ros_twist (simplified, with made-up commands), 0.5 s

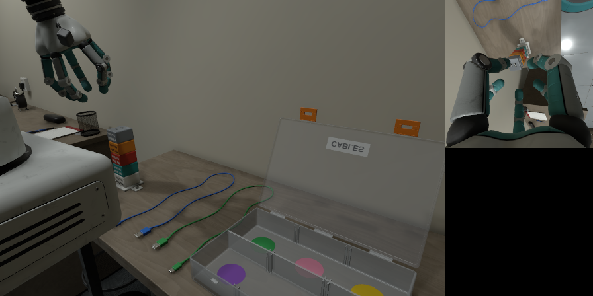R 376 263 1034, 31 -4 -95, -18 98 -10, 59, tips 0 -38 146, 35 -12 146, 22 30 146, -22 31 147, -36 -12 147. Base. Camera 14 -338 1120, 77 54 -35, 56 -83 -4

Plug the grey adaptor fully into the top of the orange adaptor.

finished: true
